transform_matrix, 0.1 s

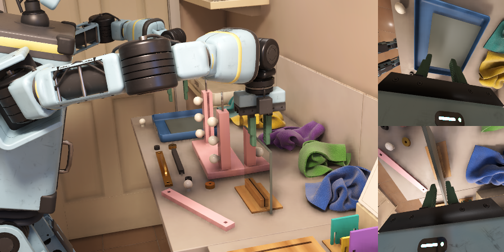R 550 -306 170, 0 -1 -100, 100 -2 0, 23. L 468 306 122, 1 0 -100, 100 -2 1, 45. Base. Camera 186 -1296 586, 18 92 -33, 97 -21 -6
right matrix: 0.016 1.000 -0.002 0.550 1.000 -0.016 -0.006 -0.306 -0.006 -0.002 -1.000 0.170; gripper: 0.023
left matrix: 0.017 1.000 0.013 0.468 1.000 -0.017 -0.001 0.306 -0.001 0.013 -1.000 0.122; gripper: 0.045
base: 0.000 0.000 0.000

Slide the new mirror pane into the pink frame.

right matrix: 0.017 1.000 0.001 0.550 1.000 -0.017 -0.006 -0.306 -0.006 0.002 -1.000 0.156
left matrix: 0.017 1.000 0.013 0.468 1.000 -0.017 -0.002 0.307 -0.001 0.013 -1.000 0.123
